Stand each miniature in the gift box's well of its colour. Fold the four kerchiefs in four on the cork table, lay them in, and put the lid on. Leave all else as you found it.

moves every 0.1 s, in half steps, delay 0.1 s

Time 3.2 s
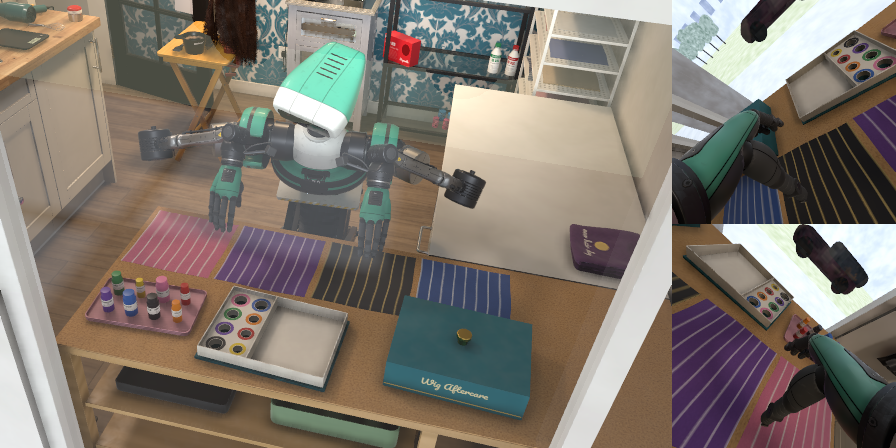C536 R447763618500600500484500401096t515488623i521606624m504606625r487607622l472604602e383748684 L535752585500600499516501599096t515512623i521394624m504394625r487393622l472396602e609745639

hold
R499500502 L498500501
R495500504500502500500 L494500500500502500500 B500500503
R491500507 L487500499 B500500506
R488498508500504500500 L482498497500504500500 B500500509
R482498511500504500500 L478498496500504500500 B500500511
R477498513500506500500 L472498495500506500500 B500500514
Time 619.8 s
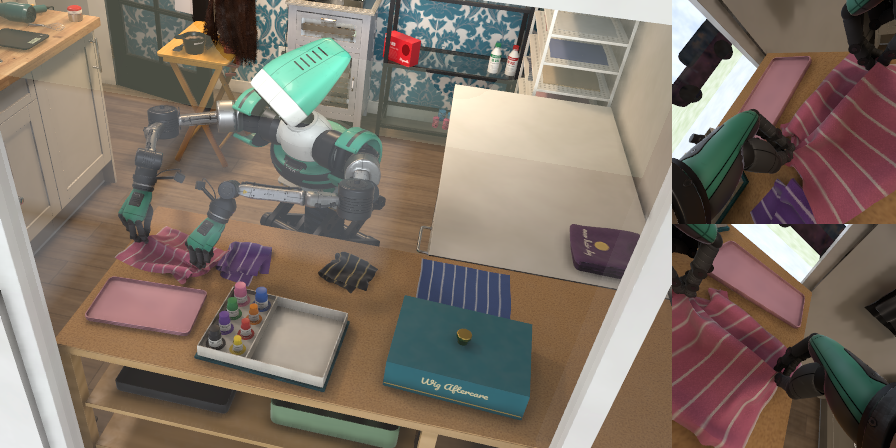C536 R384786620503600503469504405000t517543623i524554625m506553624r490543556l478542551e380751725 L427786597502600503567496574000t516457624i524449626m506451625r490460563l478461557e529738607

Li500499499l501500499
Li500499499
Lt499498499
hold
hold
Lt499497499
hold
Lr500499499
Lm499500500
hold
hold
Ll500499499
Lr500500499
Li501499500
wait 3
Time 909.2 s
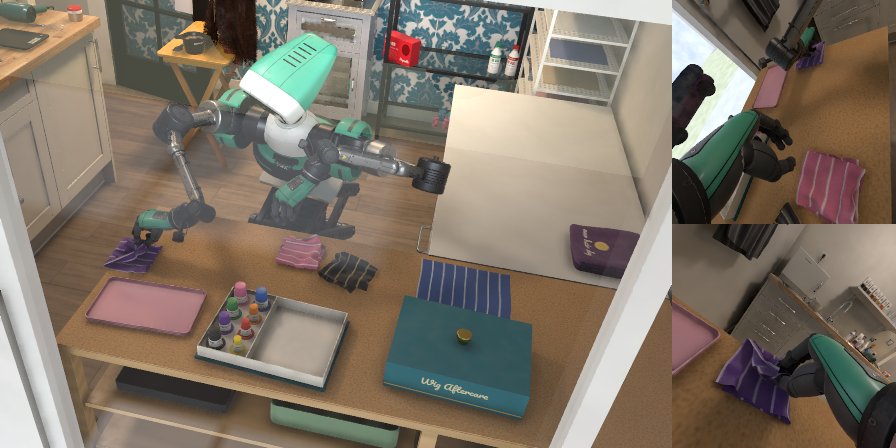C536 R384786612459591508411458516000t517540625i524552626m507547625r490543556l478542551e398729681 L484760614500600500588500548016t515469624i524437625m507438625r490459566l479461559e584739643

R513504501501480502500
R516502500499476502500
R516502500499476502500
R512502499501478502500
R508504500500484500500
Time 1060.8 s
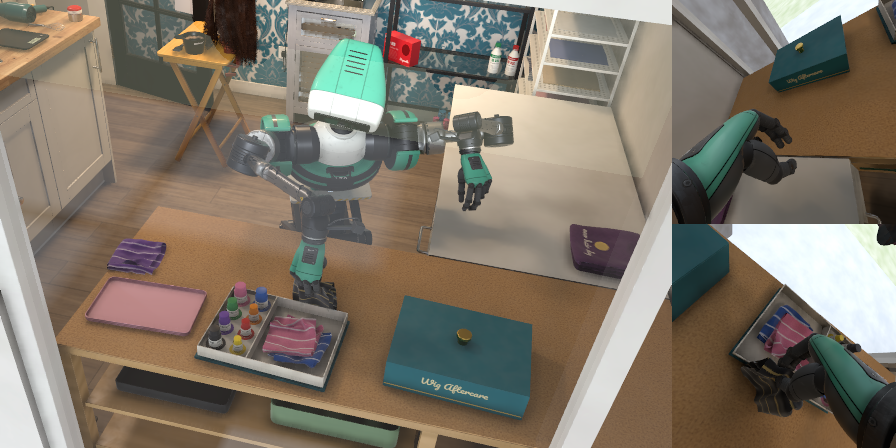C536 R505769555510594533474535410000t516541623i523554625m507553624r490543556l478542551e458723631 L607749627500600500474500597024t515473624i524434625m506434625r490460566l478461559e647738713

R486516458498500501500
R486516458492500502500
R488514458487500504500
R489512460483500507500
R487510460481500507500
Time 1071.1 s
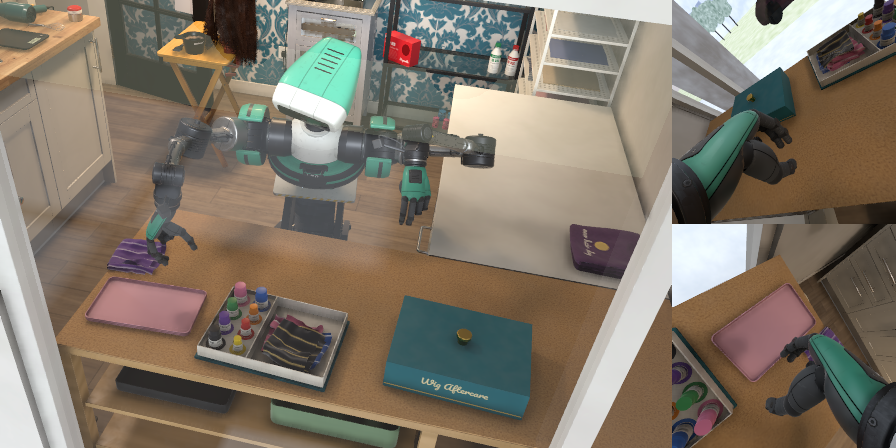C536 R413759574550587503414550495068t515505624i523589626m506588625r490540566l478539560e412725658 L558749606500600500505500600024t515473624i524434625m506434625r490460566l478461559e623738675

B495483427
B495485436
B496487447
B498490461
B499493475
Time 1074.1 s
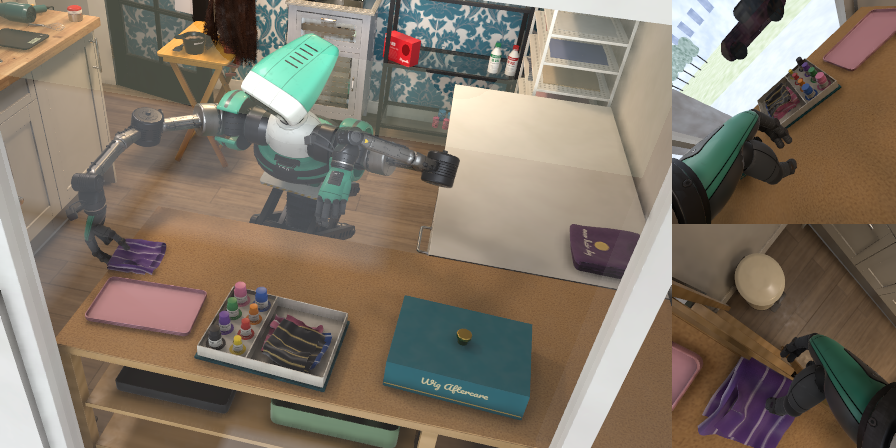C536 R366796612568572486429569516068t515505624i523589626m506588625r490540566l478539560e374742699 L510749602500600500533500594024t515473624i524434625m506434625r490460566l478461559e592738650

R526498495
R514492498
R506488498501500502500e504486499
R502480499501500504500
R504476499502500506500
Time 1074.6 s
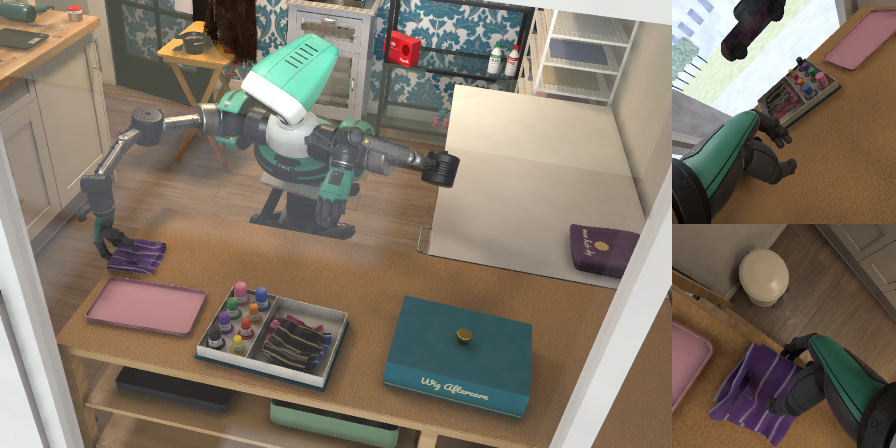C536 R372795611567572485429569515068t515505624i523589626m506588625r490540566l478539560e374741699 L510749602500600500533500594024t515473624i524434625m506434625r490460566l478461559e592737650

R504472501502500508500
R504474501502500508500
R504474499500500508500
R506478498500500508500
R506484498503500510500
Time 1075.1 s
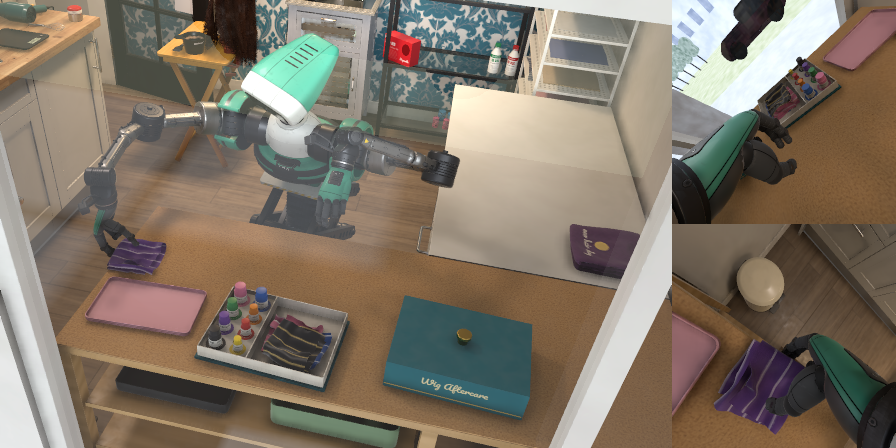C536 R372789611563577486425564516068t515505624i523589626m506588625r490540566l478539560e375737699 L510749602500600500533500594024t515473624i524434625m506434625r490460566l478461559e592737650

R506490498502500508500
R504494499
R502496501501500502500
hold
hold
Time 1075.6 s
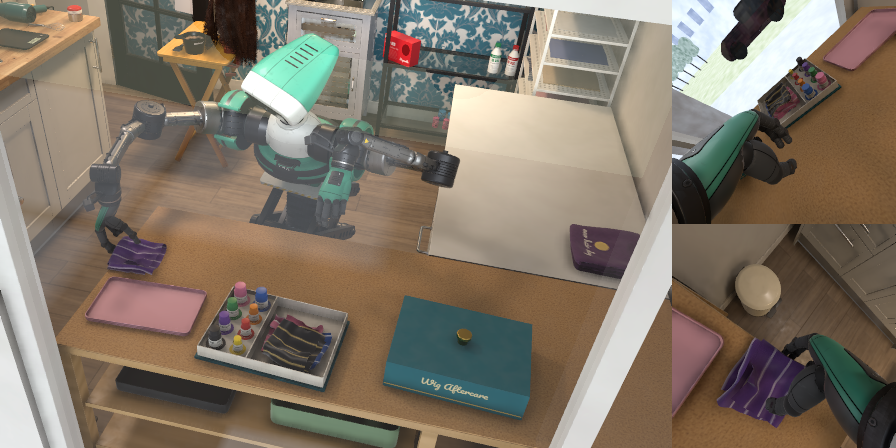C536 R373787611559580487422560517068t515505624i523589626m506588625r490540566l478539560e375736698 L510749602500600500533500594024t515473624i524434625m506434625r490460566l478461559e592737650

R500500500
hold
hold
R498500501
hold
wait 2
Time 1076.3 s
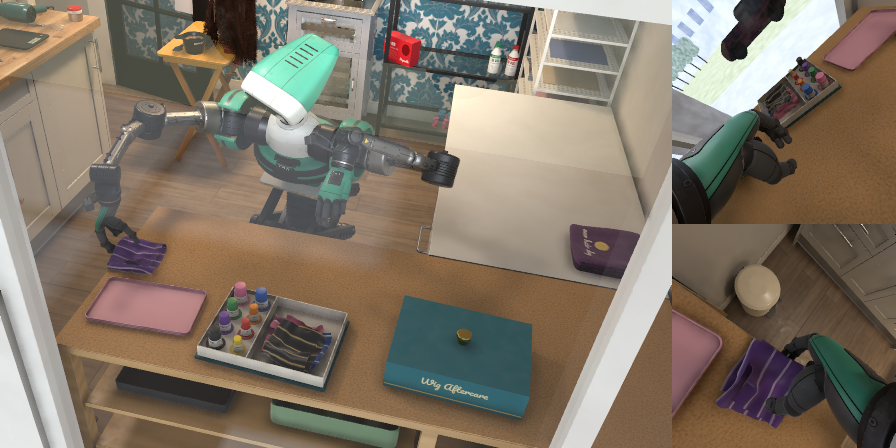C536 R373787611559580487422560517068t515505624i523589626m506588625r490540566l478539560e375736698 L510749602500600500533500594024t515473624i524434625m506434625r490460566l478461559e592737650

R501500502501500504500t500506500i500496500m500495500
R501502502502500508500
R501504502503500510500m500495500
R500504500503498510500t500504500i500496500m500495500
R498504501501498510500t500504500i500496500m500495500
R498504501501500510500t500504500i500496500m500495500
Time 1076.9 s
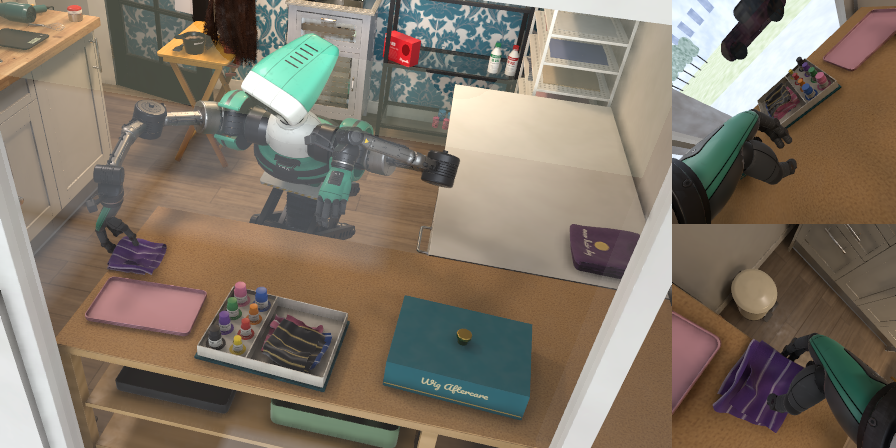C536 R373788611554583489419555518057t515511624i523584626m506582625r490540566l478539560e376735698 L510749602500600500533500594024t515473624i524434625m506434625r490460566l478461559e592737650

R498504501501502510500t500504500i500496500m500495500
R500502500503500512500t500504500i500495500m500495500
R500502500503500512500t500504500i500495500m500495500
R498502501503500510500t500504500i500494500m500495500
R497502503503500510500t500504500i500494500m500495500
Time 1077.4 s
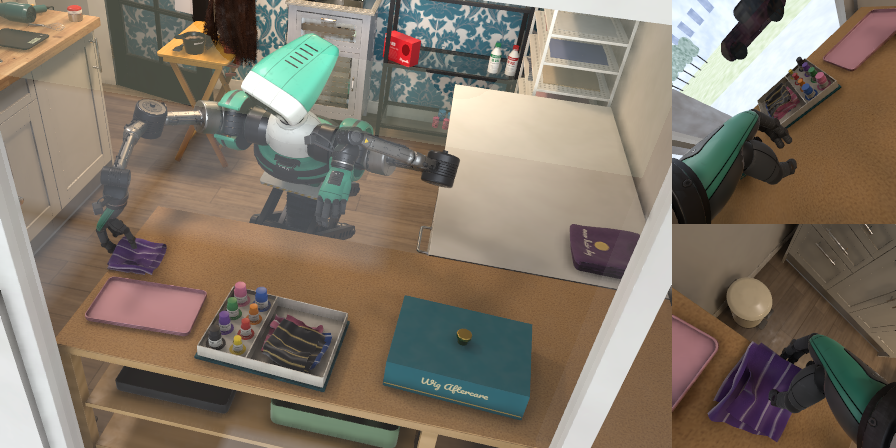C536 R372789611546588490414547519043t515518624i523577626m506574625r490540566l478539560e377734697 L510749602500600500533500594024t515473624i524434625m506434625r490460566l478461559e592737650

R497502503503500510500t500504500i500494500m500495500
R498502501501500510500t500504500i500494500m500495500
R500504500501500510500t499504500i500494500m500495500
R498504501503500512500t499505500i500494500m500495500
R498502501503500512500t500505500i500494500m500494500e507492496
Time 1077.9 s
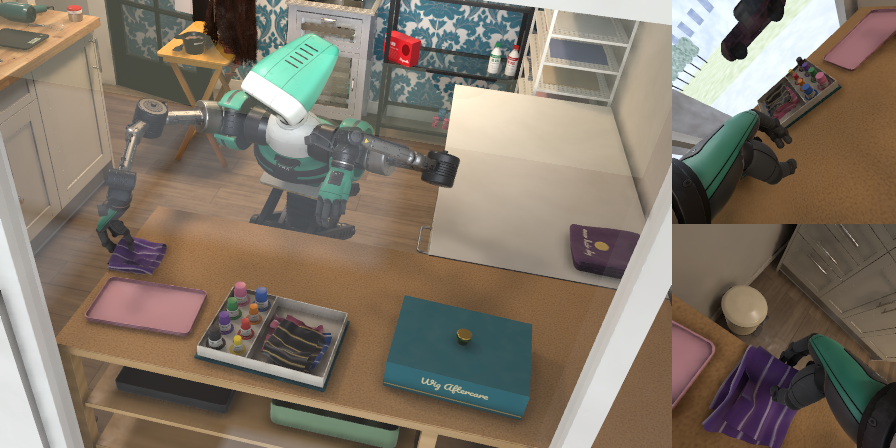C536 R371790611538592491410539519028t515523625i523567626m506566626r490540566l478539560e377734697 L510749602500600500533500594024t515473624i524434625m506434625r490460566l478461559e592737650

R496500501503500510500t500505500i500494500m500494500
R497500503503500510500t500505500i500493500m500494500
R497502503503500510500t500505500i500493500m500494500
R498502501501500510500t500505500i500493500m500494500
R498502501501500510500t500505500i500493500m500494500
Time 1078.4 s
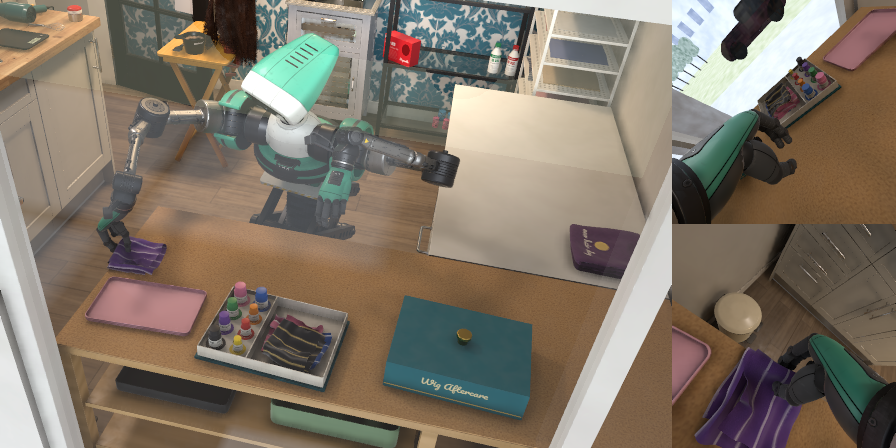C536 R370791612530595494407531520011t515531625i523557626m506557626r490540566l478539560e379732696 L510749602500600500533500594024t515473624i524434625m506434625r490460566l478461559e592737650

R498500501503500510500t500506500i500493499m500494500
Rt500506499i500493498m500494499
R498500501501500504500t500507499m500495499
Rt500504499i499498499m500497498
Rt501513496i498494498m499493496r500500499l500500499
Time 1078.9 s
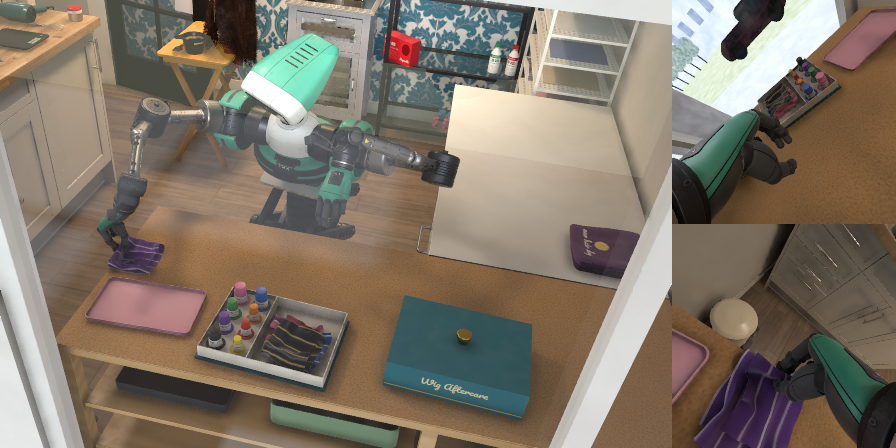C536 R369791612524597495405524520001t515534625i524550626m507551627r490540566l478539560e379732695 L510749602500600500533500594024t515473624i524434625m506434625r490460566l478461559e592737650

Rt502521492i497490496m498489494r500500497l501500497
Rt503526490i496487495m498487493
Rr500500497l501501497
Ri495488495r500500497l501500498
Rt503527490i495488495m496487493l500500498
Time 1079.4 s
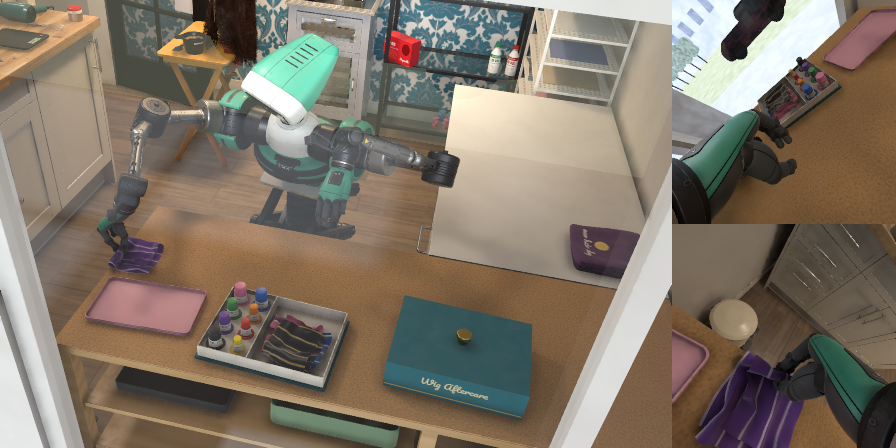C536 R369791612523597495405524520000t515535625i524549625m508550626r490540563l479539557e379732695 L510749602500600500533500594024t515473624i524434625m506434625r490460566l478461559e592737650

Rr500500497l500500498
Rt503527489i498487494l500500498
Rr500501497l500501498
Rl500501498
Rt502528489i494489495m496486492
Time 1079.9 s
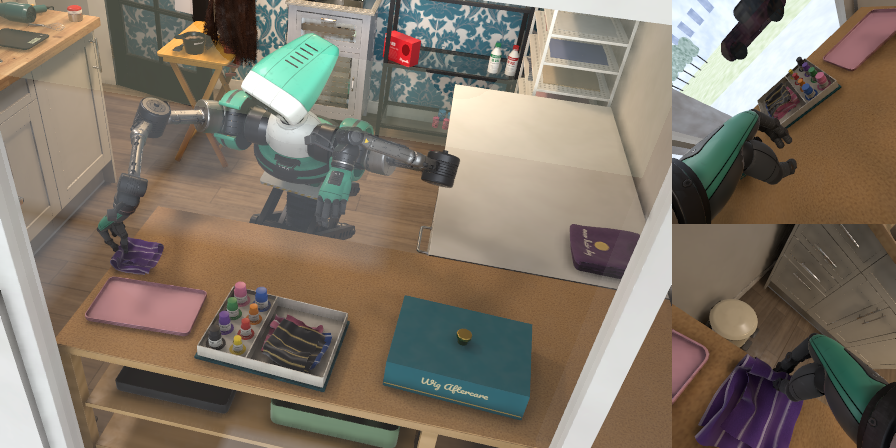C536 R369791612523597495405524520000t516535625i526548625m509550627r491540559l479540553e379732695 L510749602500600500533500594024t515473624i524434625m506434625r490460566l478461559e592737650

Rr499501499l500501499
R502494499l500501499
R504486501501500504500i495487494
R506476500502500506500r500501499
R508470500502500508500
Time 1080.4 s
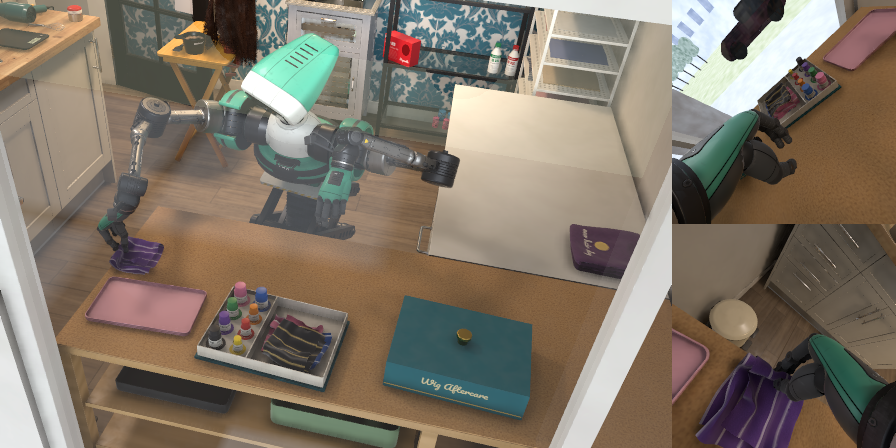C536 R370790612523597495405523521000t514535625i523549625m506550627r490541557l478542551e380731695 L510749602500600500533500594024t515473624i524434625m506434625r490460566l478461559e592737650

R510464497500500508500r500501499e512478492
R512464497501500510500r500501499e517476493
R513464496502500508500
R513466496502500508500
R513464494502500508500
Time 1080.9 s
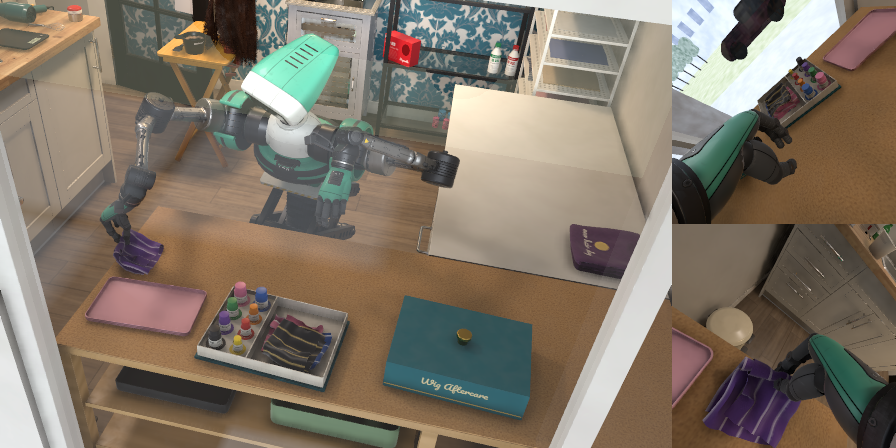C536 R372782611516599497404516521000t514535625i522549625m506550627r490543556l478542551e383727693 L510749602500600500533500594024t515473624i524434625m506434625r490460566l478461559e592738650

R510470499502500508500
R510476499
R506482498501500504500
R504488499
hold
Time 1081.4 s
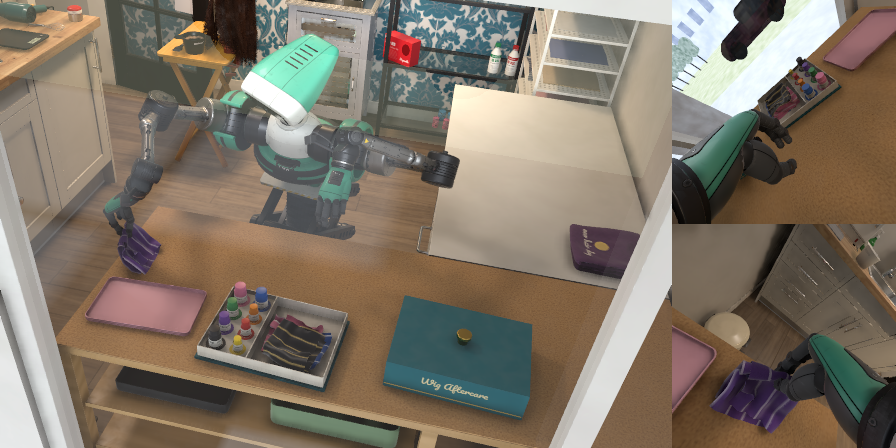C536 R374775610511599498403511521000t514535625i522549625m506550627r490543556l478542551e386724692 L510749602500600500533500594024t515473624i524434625m506434625r490460566l478461559e592738650

hold
R500500500
hold
R502498499
R506488498500498500500
R512476499
R520464497501498502500
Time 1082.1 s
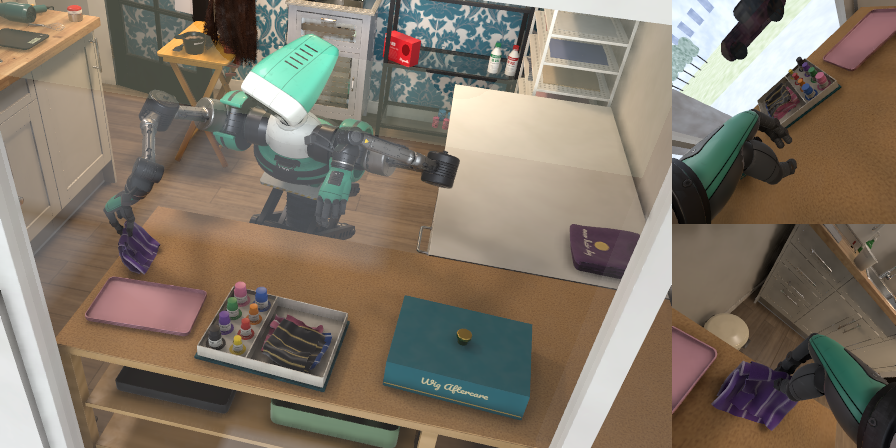C536 R375774610510599498403510521000t514535625i522549625m506550627r490543556l478542551e386724692 L510749602500600500533500594024t515473624i524434625m506434625r490460566l478461559e592738650

R526456495501498504500
R529452494499496504500
R529454494501496504500e525476493
R531458493501494502500
R531462493500490500500
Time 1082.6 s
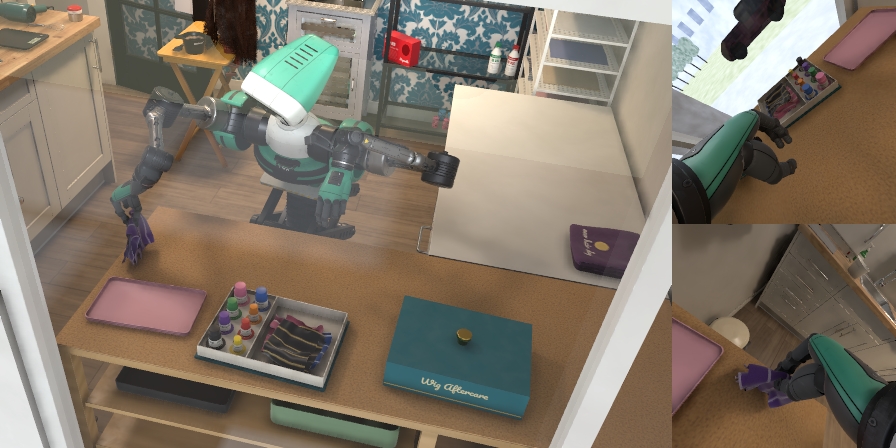C536 R381764609508600499402508518000t514535625i522549625m506550627r490543556l478542551e390720690 L510749602500600500533500594024t515473624i524434625m506434625r490460566l478461559e592738650

R528472496500480500500
R526478497501472498500
R524480496501468496500
R526480495501468496500
R528482494501468496500
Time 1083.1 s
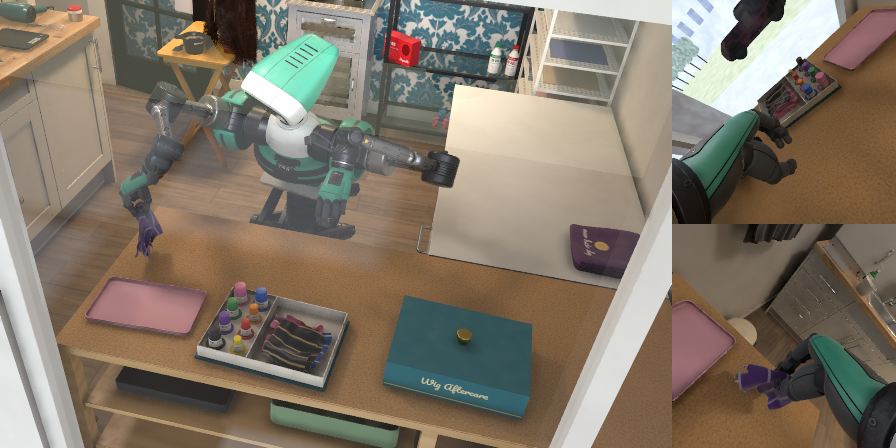C536 R388757608509600501400509501000t514535625i522549625m506550627r490543556l478542551e392716691 L510749602500600500533500594024t515473624i524434625m506434625r490460566l478461559e592738650

R532482495501468496500
R532482495501468496500
R532480495501468496500e501488510
R530480496501468496500
R529480494499468496500
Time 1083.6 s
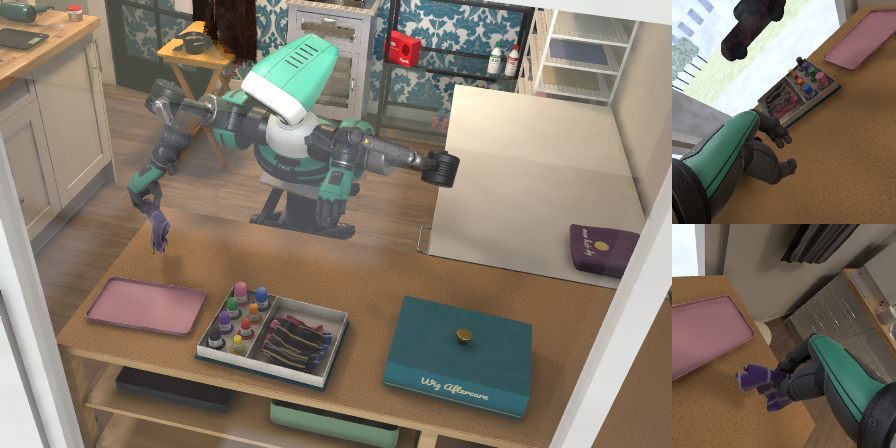C536 R395753606511599505404512473000t514535625i522549625m506550627r490543556l478542551e391715693 L510749602500600500533500594024t515473624i524434625m506434625r490460566l478461559e592738650

R529482494499468496500
R530482496501468496500
R530482496501468498500
R530482496501468498500
R528484494501472496500
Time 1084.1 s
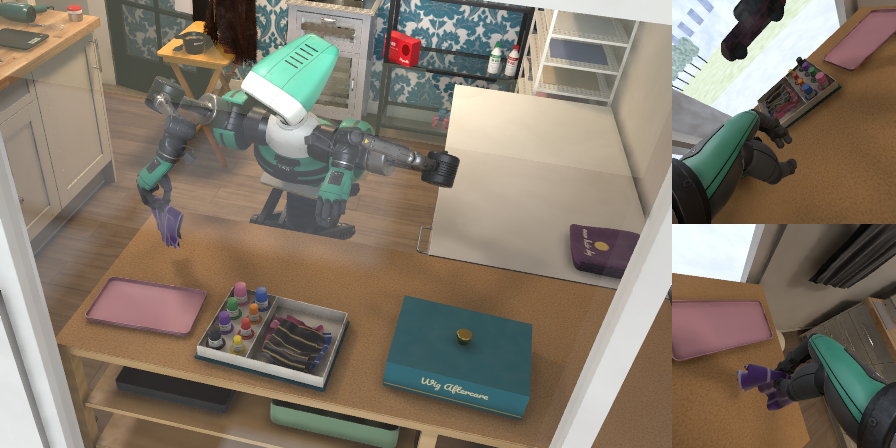C536 R403748605512599509416515448000t515535625i522549625m506550627r490543556l478542551e391714694 L510749602500600500533500594024t515473624i524434625m506434625r490460566l478461559e592738650

R524486496501476496500
R518488497499482498500
R514490498499486498500
hold
hold
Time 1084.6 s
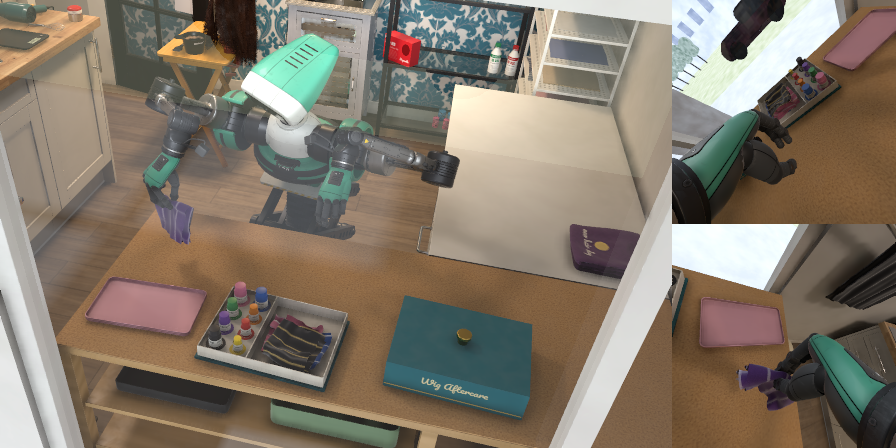C536 R408745604512599512428517433000t515535625i522549625m506550627r490543556l478542551e391714694 L510749602500600500533500594024t515473624i524434625m506434625r490460566l478461559e592738650

hold
hold
hold
B501501506
B501505519
